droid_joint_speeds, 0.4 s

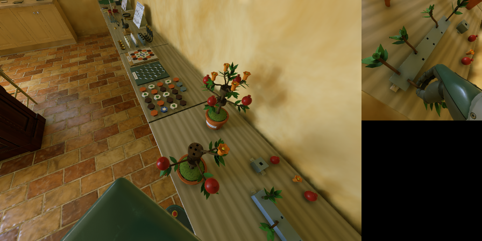R joints 47 84 -98 69 128 -44 -100, 278 -583 883, -22 -34 -92, 41 82 -40, 3, tips 15 37 124, 24 56 126, 6 55 125, -10 40 59, -21 40 54. Torso joints 881. Base. Camera 114 34 1595, 51 34 -79, 56 -83 0

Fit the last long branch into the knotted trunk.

[0.05, 0.09, 0.04, 0.11, -0.10, -0.06, 0.09, 0.99, 0.000, 0.000, 0.000, 0.000, -0.001, -0.002, 0.000, 0.000, 0.000, 0.000, 0.002, -0.003, -0.001, 0.002, -0.004, 0.000, 0.000, 0.000, 0.000]
